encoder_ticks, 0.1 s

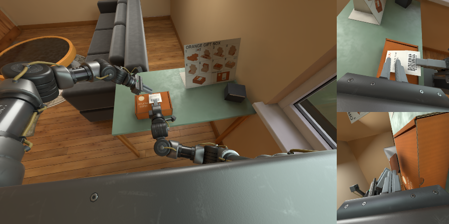R joints 20 -2 -73 87 68 -30 -87, 556 24 129, 98 6 -21, -21 -1 -98, 0. L joints 81 21 -110 67 -27 27 -119, 635 52 143, 4 -71 -71, -100 -6 0, 13. Torso joints 789. Base. Head -6 58. Camera 119 -7 710, 53 -5 -85, -10 -99 0
2270,2026,1214,3033,2824,1704,1059,0,2970,2288,795,2814,1741,2355,697,13,789,0,0,2048,1981,2708

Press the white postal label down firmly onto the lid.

2257,2020,1213,2984,2813,1734,1099,0,2938,2243,791,2753,1760,2362,687,13,789,0,0,2048,1981,2708
